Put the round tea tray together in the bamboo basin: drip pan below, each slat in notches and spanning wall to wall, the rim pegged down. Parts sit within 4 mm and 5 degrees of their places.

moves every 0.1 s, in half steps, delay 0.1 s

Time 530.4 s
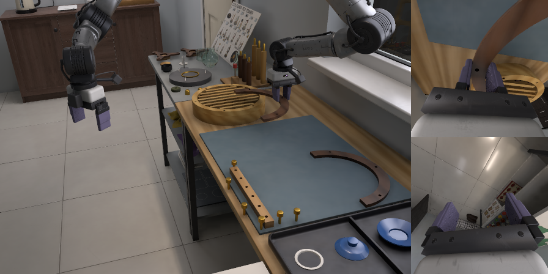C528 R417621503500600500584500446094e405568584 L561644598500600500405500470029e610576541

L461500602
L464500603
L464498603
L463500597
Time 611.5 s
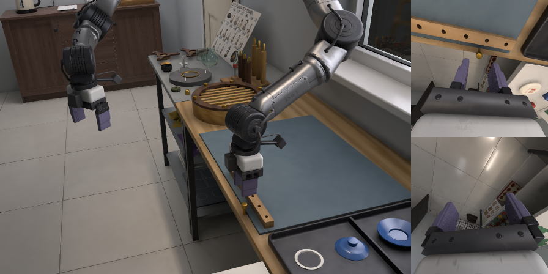C528 R417621503500600500584500446094e405568584 L522650458500600501530500405040e579567502

L498550501
L500546500
L500534500
L500518500
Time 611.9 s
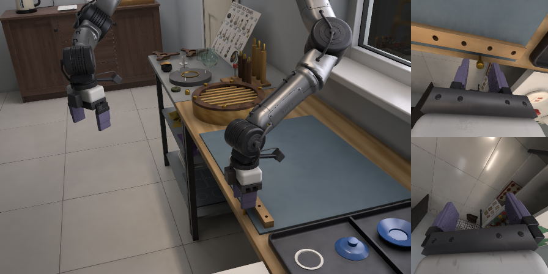C528 R417621503500600500584500446094e405568584 L521659458500600501530501405040e574571504

hold
hold
L500500500500500500460
hold
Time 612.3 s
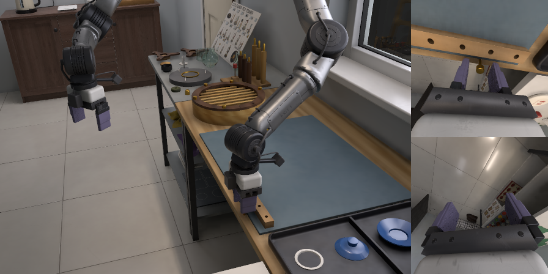C528 R417621503500600500584500446094e405568584 L521661458500600500530500405040e573571504

L500500500
hold
hold
hold
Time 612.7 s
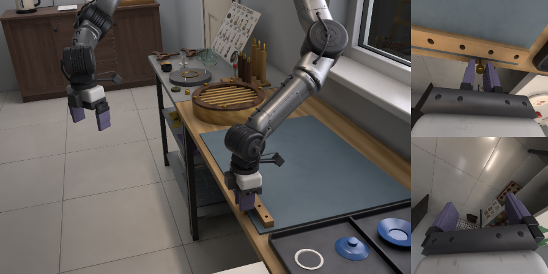C528 R417621503500600500584500446094e405568584 L521661458500600501530500405015e573571504

hold
hold
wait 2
L500478500e513486490
L504456505
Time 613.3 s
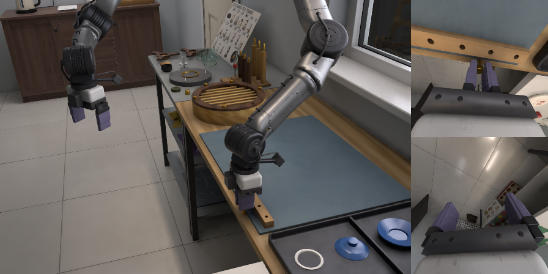C528 R417621504500600500584500446094e405568584 L521659459500600501530501405014e575570503

L520446524500504500500
L539452553500508500500
L554468580500512500500
L561482592500514500500
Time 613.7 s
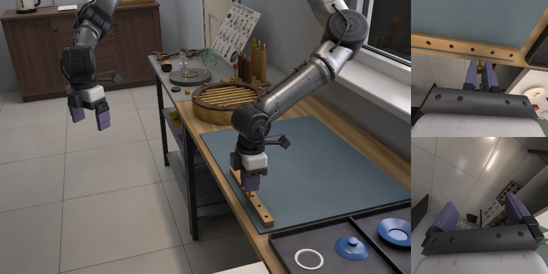C528 R417621503500600500584500446094e405568584 L528649469500600499525499403014e590564504

L558490597502516499500
L554492601502516499500
L544492605502518499500
L533490609500520500500
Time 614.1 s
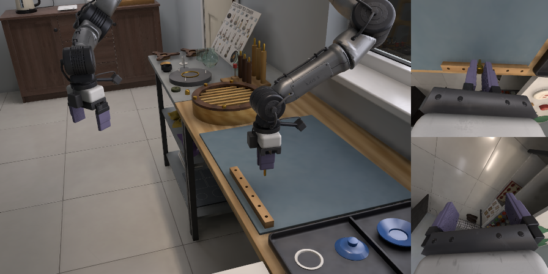C528 R417621503500600500584500446094e405568584 L539647490500600500513500401014e606558510

L521490610500522500500
L511490612502524499500
L502488613503526501500
L498488613501526502500
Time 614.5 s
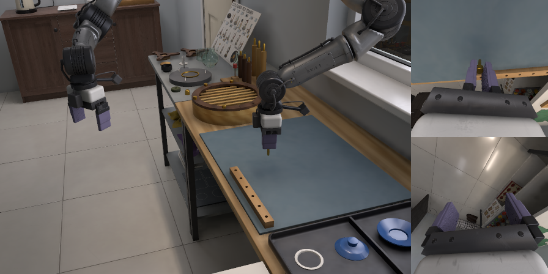C528 R417621503500600500584500446094e405568584 L542644514500600500496500400014e612557515

L496488614500526500500
L494488614500526500500e499520520
L494488614502526499500
L496488614502528499500
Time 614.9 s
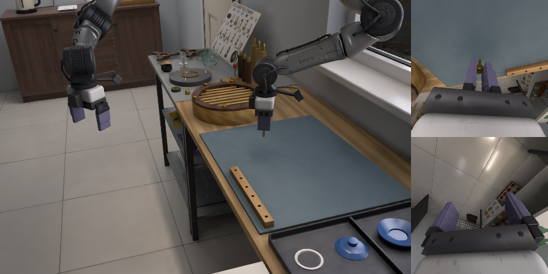C528 R417621503500600500584500446094e405568584 L541642538500600500477500403014e613561520

L496490614500528500500
L496490614500526500500
L496488614500526500500
L496488614500526500500
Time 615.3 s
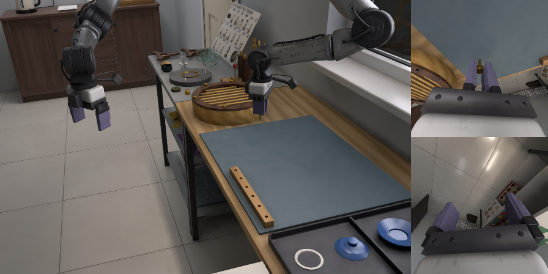C528 R417621503500600500584500446094e405568584 L540639562500600500458500409014e611569529

L496488614500526500500
L496488614502526499500
L496488614502526499500
L496490609500524500500
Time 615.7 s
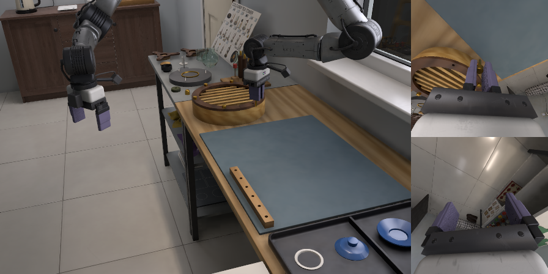C528 R417621503500600500584500446094e405568584 L539637586500600500441500419014e607579542

L497500590500520500500
L498512564500516500500e475526534
L498518533
L499516509
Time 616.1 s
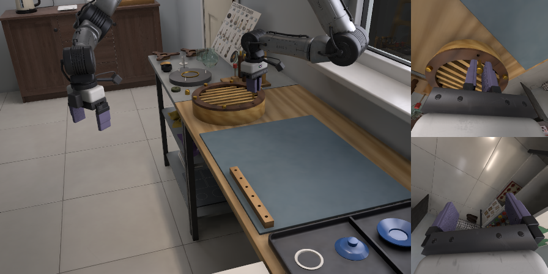C528 R417621503500600500584500446094e405568584 L538638601500600500432500426014e602585550

L503510501
hold
hold
hold
hold
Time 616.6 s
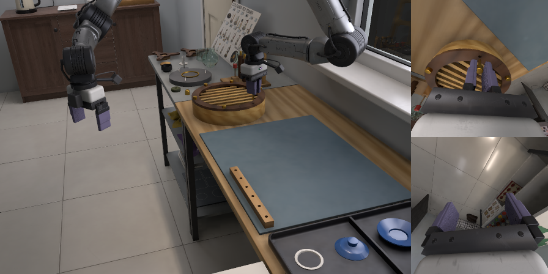C528 R417621503500600500584500446094e405568584 L538640601500600500432500426014e602585550

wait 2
L497504499
L497508499
L497514499
L500518500
L500520500
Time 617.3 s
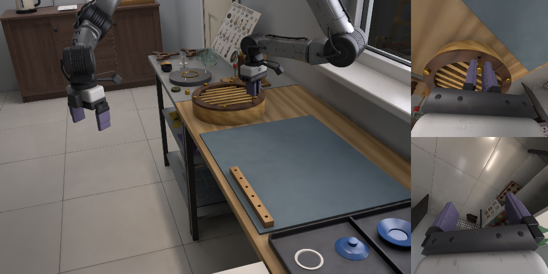C528 R417621503500600500584500446094e405568584 L538642600500600500432500426014e601585550

L500520500
L500520500
L500520500
L500520500
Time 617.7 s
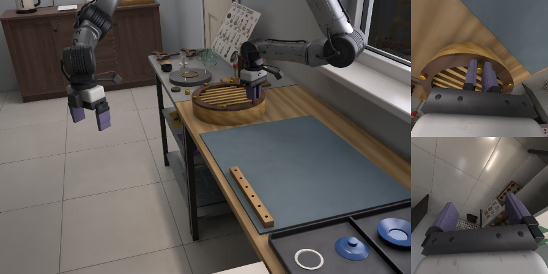C528 R417621503500600500584500446094e405568584 L538646601500600500432500426014e601585550

L497518499
L497514499
L497508499
hold
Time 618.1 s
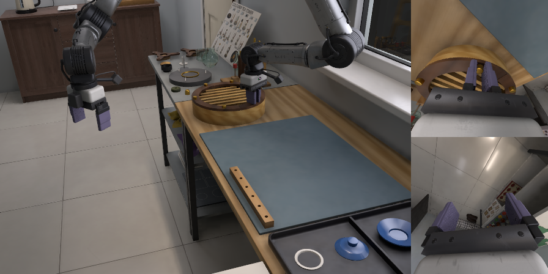C528 R417621503500600500584500446094e405568584 L538649601500600500432500426014e600586550

hold
L497504499500500500514
hold
hold
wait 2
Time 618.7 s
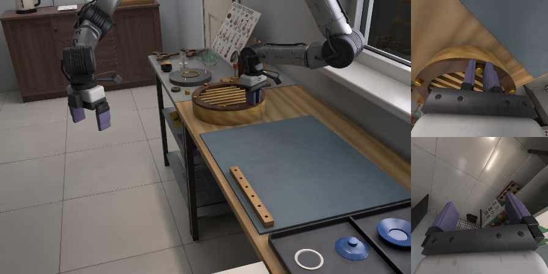C528 R417621503500600500584500446094e405569584 L538650600500600500432500426027e600586550

hold
hold
hold
L502480499
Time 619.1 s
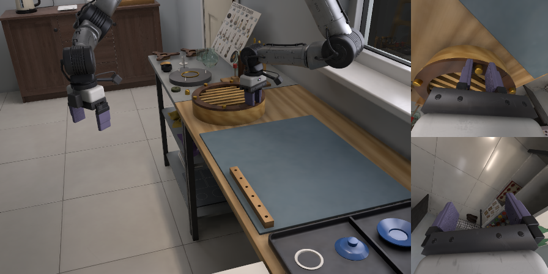C528 R417621503500600500584500446094e405568584 L538650601500600500432500426028e600586550

L503460497500502500540
L504444477501510504540
L504440455504518505540
L508446428507524506540
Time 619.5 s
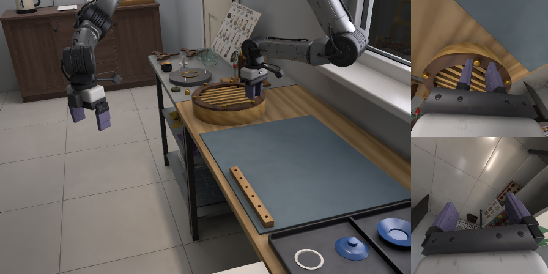C528 R417621504500600500584500446094e405568584 L539639596498600502428500431037e603582545

L509458415510530509540
L511466409512534508540
L511468409514534507539
L510468412514532507500e520418410
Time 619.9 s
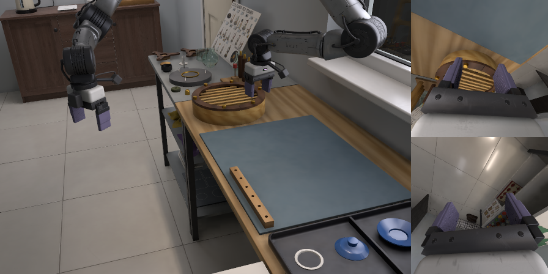C528 R417621503500600500584500446094e405569584 L541631578494599511414501450073e609569526

L511468416511530506500
L508472430510526504500
L507480448508520503500
L504488466505512502500
